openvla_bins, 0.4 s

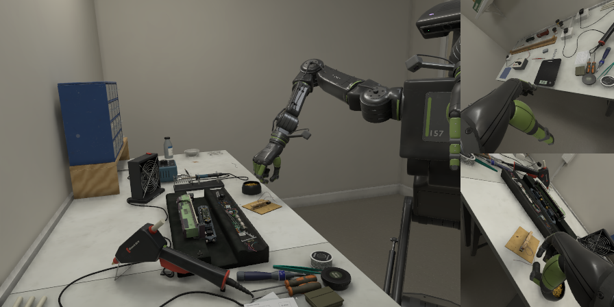R 130 103 1128, 2 98 22, -78 15 -61, 3, tips 18 34 106, 18 60 108, 7 43 74, -10 40 66, -22 39 59. L 411 5 598, 5 98 22, 53 -21 82, 96, tips 15 12 123, 21 -106 124, 4 -106 125, -13 -107 122, -28 -104 102. Camera 1167, -5 -98 -22

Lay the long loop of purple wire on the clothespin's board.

127 152 135 126 118 125 9 128 128 128 128 128 128 128 128 128 128 128 128 128 128 128 128 128 128 128 128 128 255 128 128 128 128 128 128 128 128 128 128 128 128 128 128 128
